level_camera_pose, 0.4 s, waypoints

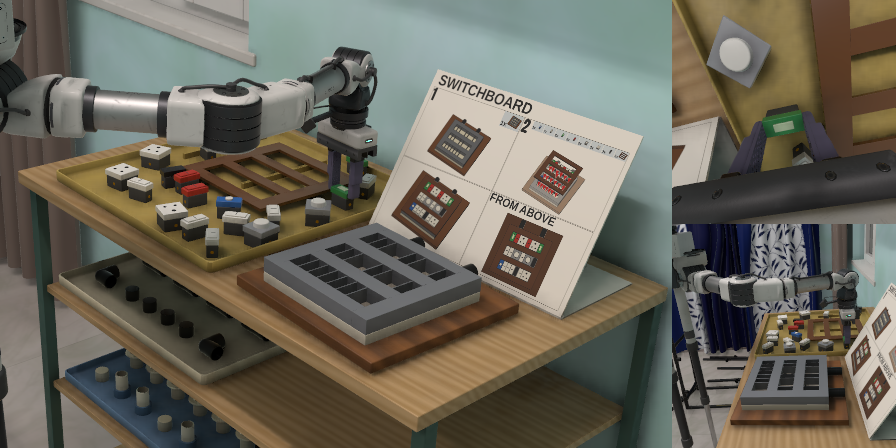R 49 773 1874, -1 100 0, -66 -1 75, 43. Base. Camera 818, 2 41 91, 100 -5 0
R512693719499600500434499575043 B500500500

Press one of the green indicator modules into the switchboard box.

R512681718499600500432499573033
